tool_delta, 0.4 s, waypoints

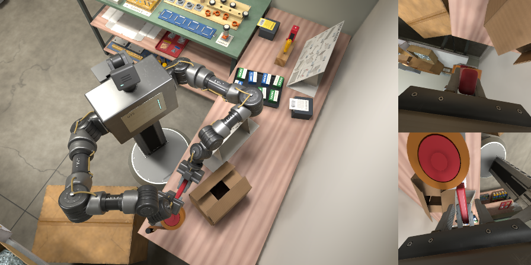R -132 1184 194, 16 91 39, -90 -3 43, 47. L -101 1224 239, -42 67 -61, 85 6 -52, 22. Base. Camera 2342, -2 92 38, 100 2 0

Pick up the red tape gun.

R473492463525501439500 L459580470496515543479 B500500500
